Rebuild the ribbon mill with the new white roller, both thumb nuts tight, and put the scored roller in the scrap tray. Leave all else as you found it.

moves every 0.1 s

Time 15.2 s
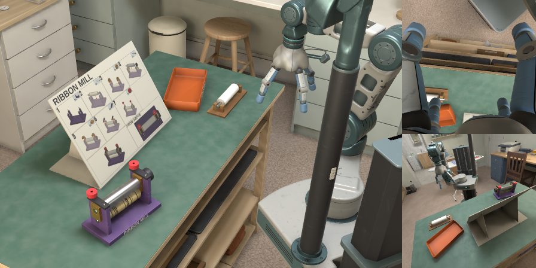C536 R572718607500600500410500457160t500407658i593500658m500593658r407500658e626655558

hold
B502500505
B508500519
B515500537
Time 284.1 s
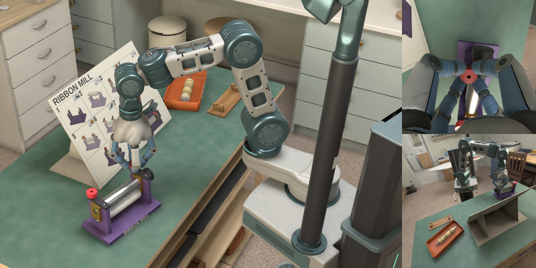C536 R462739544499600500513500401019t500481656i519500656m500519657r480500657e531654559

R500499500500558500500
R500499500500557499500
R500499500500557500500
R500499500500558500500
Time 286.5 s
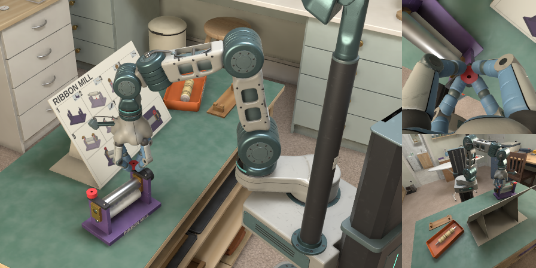C536 R462739544500600500564500577019t500481656i519500656m500519656r481500656e531653544

R500499500t500521488i468501478m501466477r534501476
Rt500509496i485500493m500485492r516500492
R500498500t500499500i501500500m500501500r499500500
R500495500t500497500i503500500m500503500r497500500
R501488500t500496500i504500500m500504500r496500500
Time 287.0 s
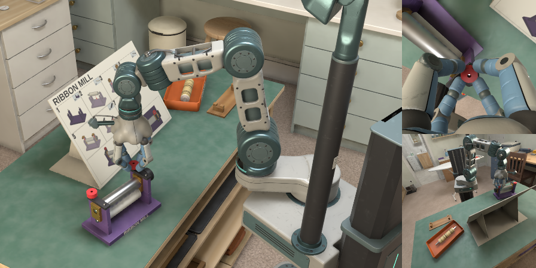C536 R462738544500600500564500577025t500478656i522500657m500522657r478500657e532653544

R502479497t500485501i515500500m500515500r485500500
R506472486t500474501i526500500m500527500r473500500
R510468472t500467501i533500500m500534500r466500500
R514469462i525500500m500525500r475500500
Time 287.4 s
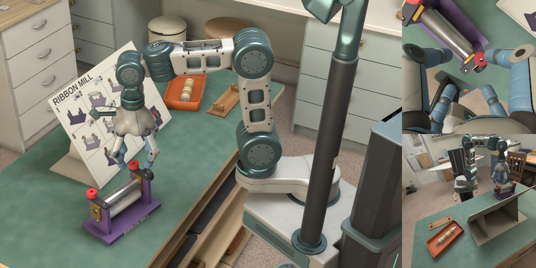C536 R465725536499600500563501577084t500448658i550500657m500551658r450500657e537652541

R516473459
R513480466t500496500m500505500
R509486475
R505493487
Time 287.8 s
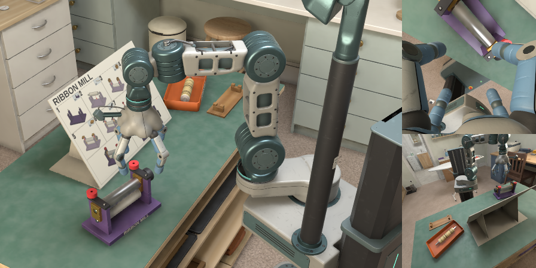C536 R471718523499600500563500577099t500441658i559500657m500559657r441500657e542651537

Rr499500500
R500499500
hold
hold
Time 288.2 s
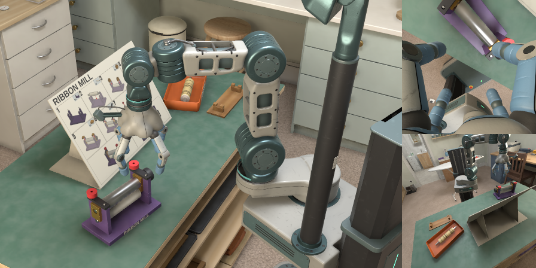C536 R471717522500600500563500577099t500441658i559500657m500559657r441500657e542651536

hold
hold
hold
hold
